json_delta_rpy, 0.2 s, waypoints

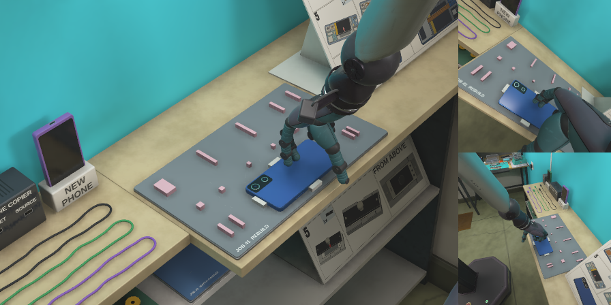R 537 -91 54, -17 -2 -99, 98 9 -17, 87, tips 15 -5 125, 24 98 125, 6 97 126, -10 40 66, -21 39 59. Camera -85 541 834, 61 -46 -64, -64 -76 -6

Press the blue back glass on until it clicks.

{"arm": {"position": {"x": -28.2, "y": -2.5, "z": 60.0}, "rotation": {"roll": 0.4, "pitch": 0.3, "yaw": 0.0}, "grip": 0.94, "thumb": {"thumb_x": 0.1, "thumb_y": -1.3, "thumb_z": 0.2}, "index": {"index_x": -0.1, "index_y": 1.6, "index_z": 0.0}, "middle": {"middle_x": 0.0, "middle_y": 2.0, "middle_z": -0.1}, "ring": {"ring_x": 0.0, "ring_y": -0.8, "ring_z": -0.6}, "little": {"little_x": 0.2, "little_y": 0.0, "little_z": 0.0}}}
